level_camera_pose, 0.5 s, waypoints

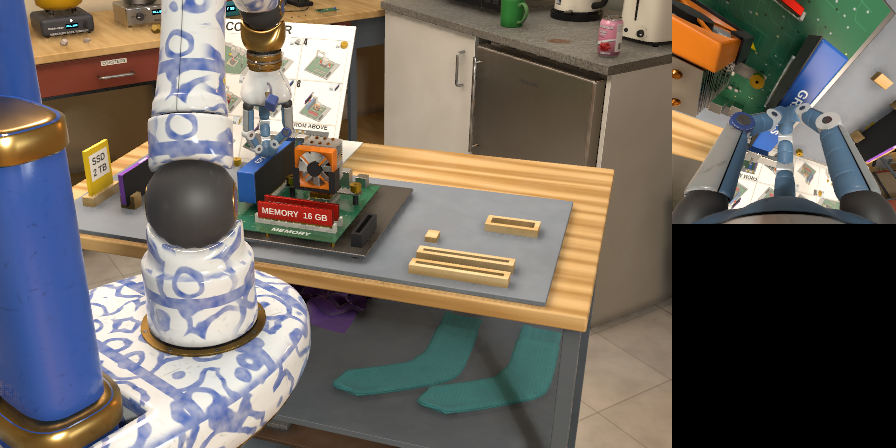R -129 522 1424, -1 100 2, -94 -2 33, 0, tips 0 -3 145, 5 5 145, -5 5 145. Base. Camera 638, -1 43 90, 100 2 0
R468630606499600502406498533000t500500500i500500500m500500500 B500500500

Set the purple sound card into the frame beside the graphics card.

R468626606499600502406498533064t500537465i459474446m543473442
